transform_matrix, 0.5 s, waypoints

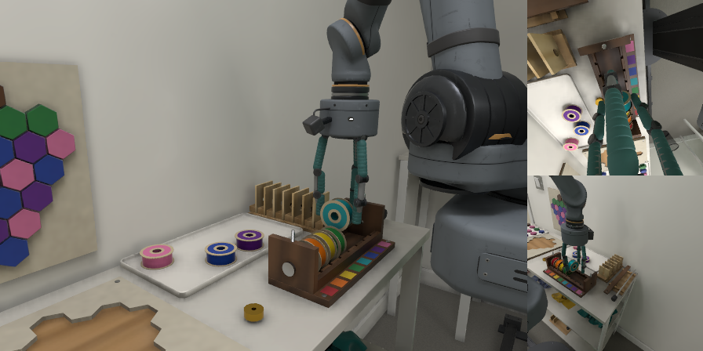R 346 10 90, 0 1 -100, -87 -50 0, 67. Base. Camera 53 609 308, 61 -76 -23, -78 -63 0
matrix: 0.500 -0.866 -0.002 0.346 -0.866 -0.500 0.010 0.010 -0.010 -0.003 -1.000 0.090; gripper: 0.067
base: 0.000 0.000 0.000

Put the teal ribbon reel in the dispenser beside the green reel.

matrix: 0.499 -0.866 0.002 0.345 -0.866 -0.499 0.000 0.010 0.001 -0.002 -1.000 0.046; gripper: 0.063
